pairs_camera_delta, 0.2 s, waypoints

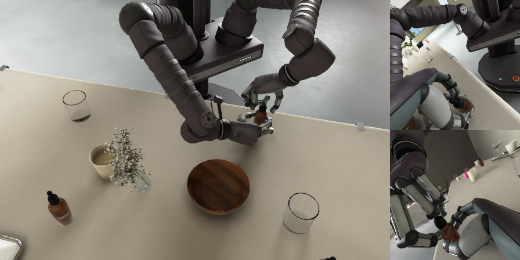R 216 -38 1054, 56 -31 77, 80 42 -42, 28, tips 18 17 140, 24 60 141, 6 59 141, -9 37 57, -23 36 52. L 218 -74 1025, 1 68 73, 93 27 -26, 45, tips 16 -11 140, 24 -72 141, 6 -72 140, -9 -32 70, -23 -32 63. Camera 791, -1 -68 -73

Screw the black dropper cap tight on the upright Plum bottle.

R: position x=+0 y=+0 z=+0 rotation rx=-0.1 ry=-0.2 rz=+0.3 grip=-15 thumb thumb_x=-1 thumb_y=+16 thumb_z=-3 index index_x=-1 index_y=-7 index_z=-2 middle middle_x=+0 middle_y=-8 middle_z=-3 ring ring_x=+0 ring_y=+0 ring_z=+0 little little_x=+0 little_y=+0 little_z=+0 | L: position x=+0 y=+0 z=+0 thumb thumb_x=+0 thumb_y=+0 thumb_z=+0 index index_x=+0 index_y=+0 index_z=+0 middle middle_x=+0 middle_y=+0 middle_z=+0 ring ring_x=+0 ring_y=+0 ring_z=-1 little little_x=+0 little_y=+0 little_z=-1
